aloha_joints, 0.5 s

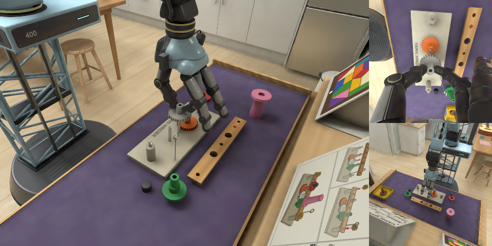R joints 9 33 6 108 -5 38 5, 697 -42 921, 3 0 -100, 100 -8 3, 12, tips 0 -19 175, 30 108 170, 0 17 177, -30 95 176. Torso joints 492. Camera 934 -464 1277, -35 67 -65, 87 49 4
[0.152, 0.574, 0.109, 1.887, -0.094, 0.657, 0.093, 0.08, 0.000, -0.019, 0.175, 0.030, 0.108, 0.170, 0.000, 0.017, 0.177, -0.030, 0.095, 0.176, 0.492]

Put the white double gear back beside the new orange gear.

[0.151, 0.583, 0.107, 1.890, -0.096, 0.645, 0.094, 0.00, 0.000, -0.009, 0.172, 0.030, 0.108, 0.170, 0.000, 0.001, 0.171, -0.030, 0.096, 0.176, 0.492]
